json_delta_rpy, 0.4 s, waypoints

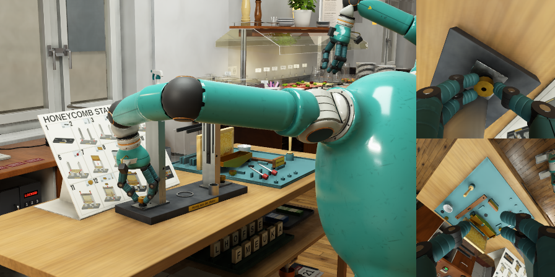R 428 -320 366, 26 15 -95, -90 40 -18, 38, tips 0 -28 145, 12 27 147, -12 27 147. L 421 466 54, 3 -23 -97, 82 56 -11, 17, tips 0 17 145, 12 -16 146, -12 -18 146. Base. Camera -744 1210 480, 75 -63 -19, -64 -77 0

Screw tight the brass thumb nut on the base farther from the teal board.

{"right": {"position": {"x": -0.3, "y": 0.1, "z": 0.2}, "thumb": {"thumb_x": 0.0, "thumb_y": 0.4, "thumb_z": 0.0}, "index": {"index_x": 0.0, "index_y": -0.4, "index_z": -0.1}, "middle": {"middle_x": 0.0, "middle_y": 0.3, "middle_z": 0.0}}, "left": {"position": {"x": -0.2, "y": -0.9, "z": 0.4}, "rotation": {"roll": 6.5, "pitch": -9.6, "yaw": -51.0}, "grip": 0.01, "thumb": {"thumb_x": 0.0, "thumb_y": -5.0, "thumb_z": -1.5}, "index": {"index_x": 0.0, "index_y": 4.1, "index_z": -1.0}, "middle": {"middle_x": 0.0, "middle_y": 4.5, "middle_z": -0.7}}, "base": {"forward": 0.0, "left": -0.1, "turn_left": 0.0}}
